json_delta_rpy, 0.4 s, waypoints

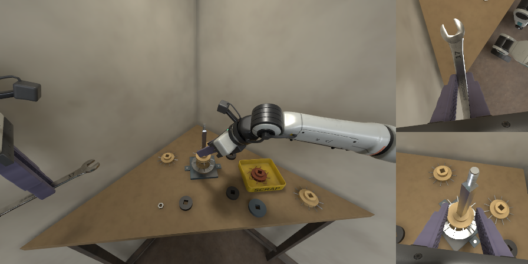R 516 -91 122, 48 40 -78, 64 -76 0, 50. L 360 290 221, 0 0 -100, -80 -60 0, 17. Base. Camera 155 -11 506, 76 -11 -64, -14 -99 0

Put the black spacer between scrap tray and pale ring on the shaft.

{"right": {"position": {"x": 0.5, "y": -72.3, "z": -13.4}, "rotation": {"roll": 0.1, "pitch": 0.2, "yaw": -6.1}, "grip": 0.59}, "left": {"position": {"x": -0.6, "y": -0.8, "z": 0.8}, "rotation": {"roll": -0.6, "pitch": -0.2, "yaw": 0.6}, "grip": 0.00}}
